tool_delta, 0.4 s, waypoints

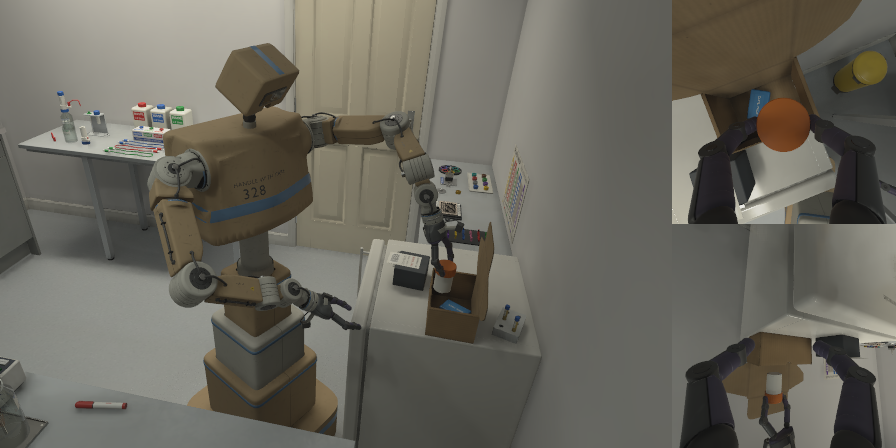R 82 929 1073, 80 55 25, -29 -1 96, 69, tips 0 -43 146, 0 43 147. L 354 776 1130, 34 91 -22, -53 0 -85, 51, tips 0 33 146, 0 -34 146. Base. Camera 991, 2 49 87, 100 -4 0

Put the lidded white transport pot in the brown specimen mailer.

R500500500500500500499t500500500i500500500 L513488520503502493485t500472491i500541484 B500500500
